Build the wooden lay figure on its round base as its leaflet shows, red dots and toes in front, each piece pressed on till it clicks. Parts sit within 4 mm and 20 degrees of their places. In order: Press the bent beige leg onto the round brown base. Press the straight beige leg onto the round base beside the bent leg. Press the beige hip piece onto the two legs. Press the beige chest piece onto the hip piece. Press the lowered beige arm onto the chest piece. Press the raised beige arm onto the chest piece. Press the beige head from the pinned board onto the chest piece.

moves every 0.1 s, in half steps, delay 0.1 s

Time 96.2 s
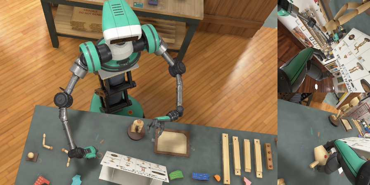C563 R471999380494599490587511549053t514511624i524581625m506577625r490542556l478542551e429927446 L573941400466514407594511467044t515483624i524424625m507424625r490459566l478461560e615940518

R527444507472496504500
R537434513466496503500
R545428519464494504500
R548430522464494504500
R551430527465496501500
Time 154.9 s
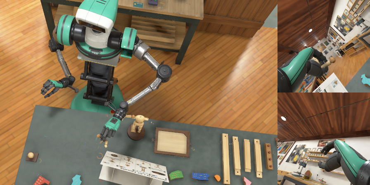C563 R405940455440507421482402505032t515524625i523570625m507570625r490540566l478539560e398967567 L506921386474561426534578553010t515467624i523442625m506442625r490457556l478458551e588901493

B500499584
B500499582
B500499580
B501500576
B501500571
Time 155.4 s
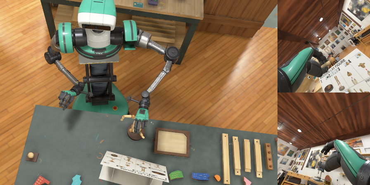C563 R436940438465507406481402500032t515524625i523570625m507570625r490540566l478539560e396967543 L552921401497561421517578560010t515467624i523442625m506442625r490457556l478458551e599901527

B500500565
B500500558
B500500551
B500500542
B500500533
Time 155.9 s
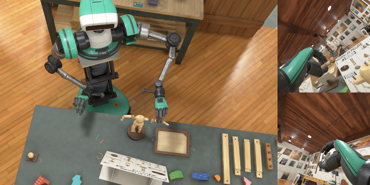C563 R460940431485507401482402496032t515524625i523570625m507570625r490540566l478539560e400967527 L581921419513561422504578562010t515467624i523442625m506442625r490457556l478458551e602901552

B500500524
B500500515
hold
hold
hold
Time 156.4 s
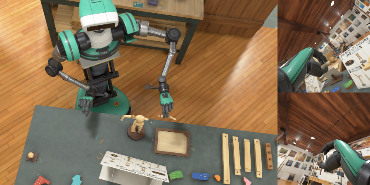C563 R465940430490507401482402495032t515524625i523570625m507570625r490540566l478539560e401967523 L587921424516561423501578562010t515467624i523442625m506442625r490457556l478458551e602901558

R513496496501490504500t500499500 L497498503498502499500
R531492491502480508500t500494500i500506500m500506500 L493498504493502496500
R544488488503472512500t500488500i500512500m500511500 L491498507490502494500
R552486486506468513500t500486500i500514500m500514500 L488496508490504494500
R556484485506464513500 L485496506488506495500
R556484486506462513500 L485496506488506493500
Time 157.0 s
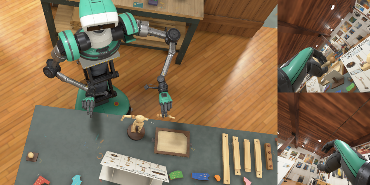C563 R476938428510510401492401489056t515511625i523583625m507583626r490540566l478539560e397965517 L585920425517555418506582557010t515467624i523442625m506442625r490457556l478458551e602905560

R556484485504462513500 L487496506488504495500
R556486485504464515500 L487494504488504495500
R555484483504464515500 L484494502486504495500
R555484483506464515500 L484494502486504495500
R555484483506462513500 L484494502487504497500t501486496i500506499
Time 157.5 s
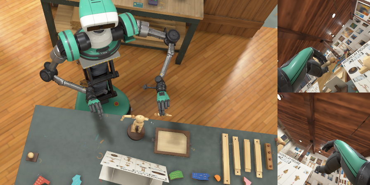C563 R492934424539517410509402485062t515508625i523585625m507585625r490540566l478539560e394961506 L581919426516545412512587547010t515467624i523442625m506442625r490457556l478458551e601910561

R555484483506462513500 L484492502487506497500
R555482481504464515500 L484494500487506497500
R555482481504464515500 L485494500487506497500
R557484480506464513500 L485494498485506500500
R557484482506462513500 L485496498485506500500
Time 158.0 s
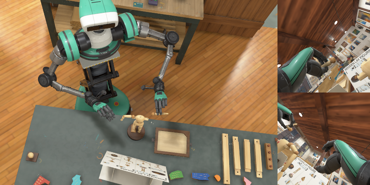C563 R508931420563528428527405487062t515508625i523585625m507585625r490540566l478539560e396956491 L577917426513534407516592536010t515467624i525442626m506441625r490457556l478458551e600914560

R559482482506462515500 L485500498485504500500
R557482480506464515500 L487502499485506500500
R556482478506464513500 L489504499485506500500
R557482480504464513500 L491508498485506500500
R559480482504464515500 L491512496485506498500
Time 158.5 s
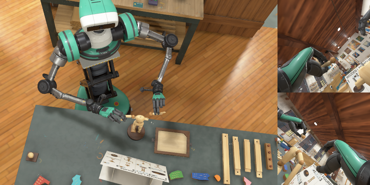C563 R524928416579540453542409493062t515508625i523585625m507585625r490540566l478539560e402944473 L574917426508522403518596523010t515467624i525442626m506441625r490457556l478458551e599918557

R559482480506464515500 L491514498485506498500
R561482479506464513500 L495516497485506498500
R561484479506464513500e582470459 L496522499487508497500t502487495i498507497
R563482479506464515500e591466462 L498526501487508497500
R563484480506464515500e598456465 L498526501487508497500
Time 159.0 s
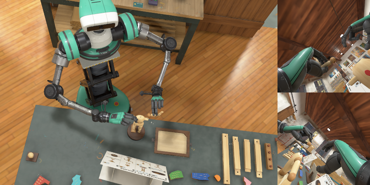C563 R539924412584552481553415505062t515508625i523585625m507585625r490540566l478539560e420934460 L572921425503509400521597509010t515467624i524442626m506442625r490457556l478458551e597921553

R561484481504466513500e602448472 L500528500486506495500
R555484483503470512500 L500526500486506495500
R540488489503476510500 L501524502489506497500
R526492495502486508500 L501516502493504496500
R510496497501494504500 L499508502
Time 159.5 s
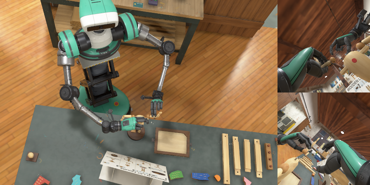C563 R553921408579561506559421517062t515508625i523585625m507585625r490540566l478539560e443921456 L572928425497498400524597497010t515467624i524442626m506442625r490457556l478458551e595925549

R502498499
hold
L500498500
hold
hold
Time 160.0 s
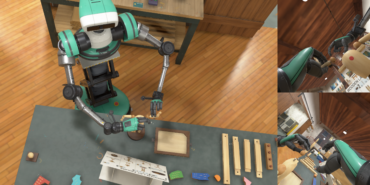C563 R554921408579561507559422518062t515508625i523585625m507585625r490540566l478539560e444920456 L572928425497497400525597496010t515467624i524442626m506442625r490457556l478458551e595925549

L502498499
R500500500 L502498501
hold
hold
hold
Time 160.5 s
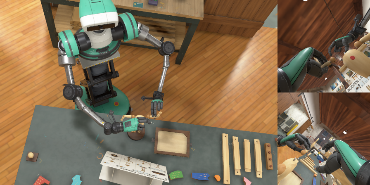C563 R554921408579561507559422518062t515508625i523585625m507585625r490540566l478539560e444920456 L572928425497497400525597497010t515467624i524442626m506442625r490457556l478458551e595924549

L499506498499498502500
L499514498497496505500
L498518499
L499516498499498504500
L499510498
hold
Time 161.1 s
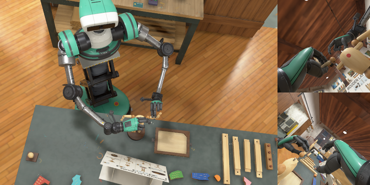C563 R554921408579561507559422518062t515508625i523585625m507585625r490540566l478539560e444920456 L572932425499496400522597496010t515467624i524442626m506442625r490457556l478458551e593927548

hold
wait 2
L499500502
hold
L498500501t503487497
hold
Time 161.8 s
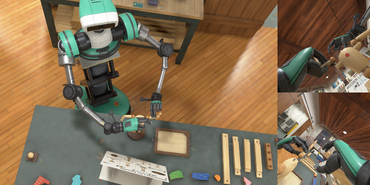C563 R554921408579561507559422518062t515508625i523585625m507585625r490540566l478539560e444920456 L572932425499496400522597496010t515467624i524442626m506442625r490457556l478458551e593927548

hold
hold
L500500500501500498500
L499500502503500497500
L499502502505500496500
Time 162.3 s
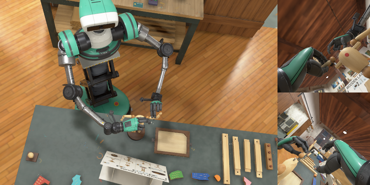C563 R554921408579561507559422518062t515508625i523585625m507585625r490540566l478539560e444920456 L572932425499497400523597497010t516467625i524442626m506442625r490457556l478458551e593927548

hold
L500504500
L500504500t501487496
L500506500
L500504500
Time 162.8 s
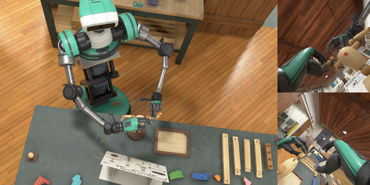C563 R554921408579561507559422518062t515508625i523585625m507585625r490540566l478539560e444920456 L572933425499499400524597498010t516467624i524442626m506442625r490457556l478458551e593927548

L500504500
hold
hold
hold
R503516520505492503500
R509536541508486506500 L498500501
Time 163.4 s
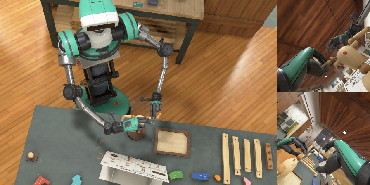C563 R554922409578562509560422518062t515508625i523585625m507585625r490540566l478539560e445920456 L572934425499499400524597498010t516467624i524442626m506442625r490457556l478458551e593927548

R511560553510482507500 L498502501501498498500
R510572551510482507500 L498504501
R506568536508486506500 L500504500501500498500
R503550520505492503500 L500502500502500499500
R500528508
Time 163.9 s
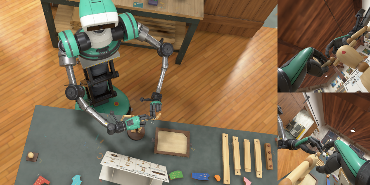C563 R556938420573564524561424520062t515508625i523585625m507585625r490540566l478539560e448926458 L572935425500500400525597500010t516467624i524442626m506442625r490457556l478458551e593927548

hold
hold
hold
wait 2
R500502500 L500500500t500487495m500505498
R500504500 L498502501
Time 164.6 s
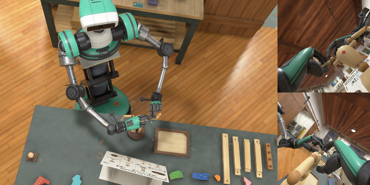C563 R556939421573564524561424520062t515508625i523585625m507585625r490540566l478539560e448926459 L572935425500500400525597500010t516467624i524442626m506442625r490457556l478458551e593927549

R500506500
R500506500 L500502500
R501506502 L500502500
R501506502
R500504500 L498502501
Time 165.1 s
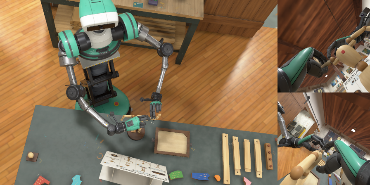C563 R556941421573564524561424520062t515508625i523585625m507585625r490540566l478539560e448927459 L572936425500500400525597500010t515467624i524442626m506442625r490457556l478458551e593927548

R500504500 L500502500
R500506500 L500502500
R500508500
R500506500
R500508500
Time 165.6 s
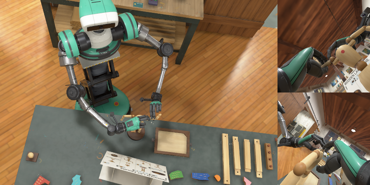C563 R556942421573564524561423520063t515508625i524587625m507585625r490540566l478539560e449927459 L572936425500500400525597500010t515467624i524442626m506442625r490457556l478458551e593928548

R500510500i500497500
R500510500i500496500
R500510500i500494501
R502512499i500493501
R502512499i500491501
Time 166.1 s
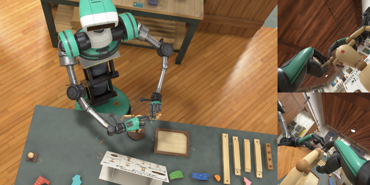C563 R556943421573564524561423520065t515508625i524590625m507585625r490540566l478539560e449928460 L572936425500500400525597500010t515467624i524442626m506442625r490457556l478458551e593928548

R502514501i500490500
Ri499489500
Ri499488500 Lt502487497
Ri499486501
hold
R500512500i499485500 Lt501490497i499506498m500504498
R500508500499500502500i499484500 Lt500497499i500502500m500501500
R500502500500500500500i499484500 L500500500t500501500i500499500m500499500
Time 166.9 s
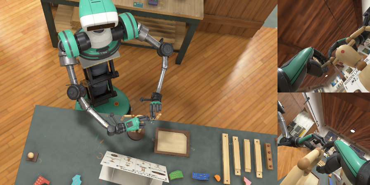C563 R556943421574563524560422520065t515508625i524589625m507585625r490540566l478539560e449928460 L572936425500500400525597500010t515467624i524442626m506442625r490457556l478458551e593928548

Ri500484500 Lt500501500i500499500m500499500
R499504498i500485499 Lt500502500i500498500m500498500
R495494497 Lt500502500i500498500m500498500
R493480498 Lt500506500i500493500m500493500r500501501l500501501
R488464495 L500498500t500508500i500490500m500490500r500501502
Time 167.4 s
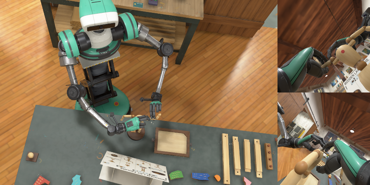C563 R556941421574562525559422519060t515508625i524580625m507585625r490540566l478539560e448927459 L572936425500500400525597500016t515470624i524439626m506439626r490457556l478458551e593928548

R488454495i499496500 Lt500506500r500502506l501502505
R493466498i500509501 Lr500501504l500501504
Ri500512501 Lr500503504l501502504
R501498502 Lr500501505l501502503
Ri500505500 Ll501501503
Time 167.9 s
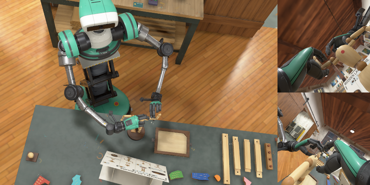C563 R554934420574563524560422520061t515508625i523582626m507585625r490540566l478539560e446925458 L572936425500500400525597500033t515477624i524429626m507429626r490460562l479461556e593927549

R498496499
R485486492499506498500
R470474483501512496500 L499500502r500500501l500499501
R454474469502522491500 L499498504
R443478460501532489500 L498498507
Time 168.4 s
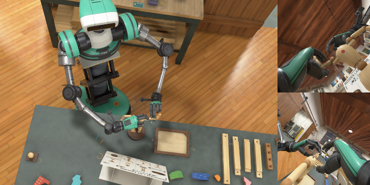C563 R551931417576562520559421516062t515508625i523585626m507585625r490540566l478539560e438927457 L572936425500500400525597500033t515477624i524429626m507429626r490460566l479461559e593927549

R434484456501536489500 L500500506
R430488457501536489500 L500500506
R427492460501538489500 L502500506
R423494461504538491500 L500500506
R418498460504538493500 L500500506
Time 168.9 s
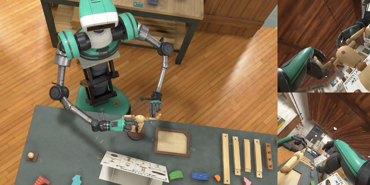C563 R533927405584554494554416496062t515508625i523585626m507585625r490540566l478539560e415934461 L572936427500500400525597500033t515477624i524429626m507429626r490460566l479461559e594927550

R415502461504536493500 L500498506
R409504465502536493500 L500498506
R405506466505538495500 L500500506
R402510467505538496500 L500500506
R400514470506536498500 L500500506
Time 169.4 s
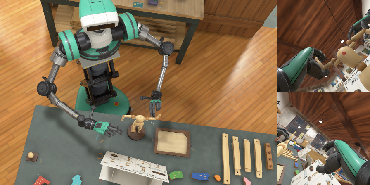C563 R509928395580550467544414475062t515508625i523585626m507585625r490540566l478539560e395935470 L572936428500500400525597500033t515477624i524429626m507429626r490460566l479461559e594927552

R399518472506532500500 L500500506
R399520472506532500500 L502500506
R399522474508530500500 L500500506
R400524478509530502500 L500500506
R399526480509528504500 L500500506
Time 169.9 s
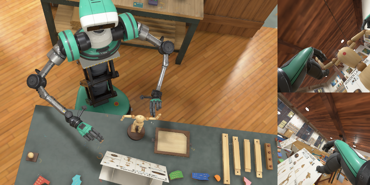C563 R482933387568552448534416458062t515508625i523585626m507585625r490540566l478539560e381933481 L572936430500500400525597500033t515477624i524429626m507429626r490460566l479461559e595927553

R399528480509526504500 L502498506
R400530482509526504500e460478536 L500498506
R400532482509524504500e462474535 L500500506
R400534484510522506500e465472532 L499500504
R399534487512522507500e469472531 L501498504
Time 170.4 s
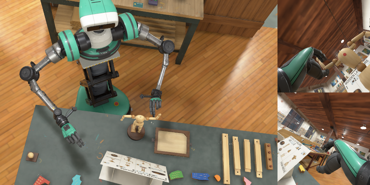C563 R455940382553559439525420445062t515508625i523585626m507585625r490540566l478539560e370927491 L572936431500500400525597500033t515477624i524429626m507429626r490460566l479461559e595927554

R399538488512522507500e471470529 L502500506
R399538488512520507500 L500500506
R400540490513518509500 L500500506
R398540491513516509500 L500498506
R400544492513514511500 L500498506
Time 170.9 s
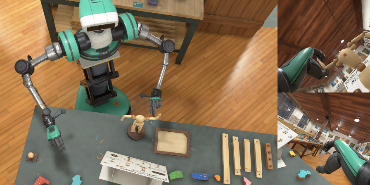C563 R429950379538569438520429433062t515508625i523585626m507585625r490540566l478539560e364921498 L572936433500500400525597500033t515477624i524429626m507429626r490460566l479461559e596926556

R399546495515514510500 L500500506
R401546496515512510500
R403548496515510510500 L502500506
R406550497518506512500 L500500506
R406552499518504514500 L500500506
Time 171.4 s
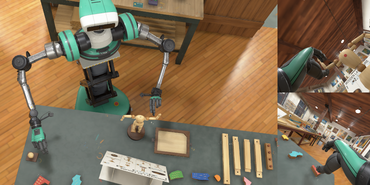C563 R403963378525579445518440422062t515508625i523585626m507585625r490540566l478539560e362915500 L572936434500500400525597500033t515477624i524429626m507429626r490460566l479461559e596926557

R409554500521502515500 L499500504
R411556502523498514500 L500500506
R424556502523492516500e510488470 L500498506
R437554503521488517500e515492463
R459536503516490512500e512494468 L501500504
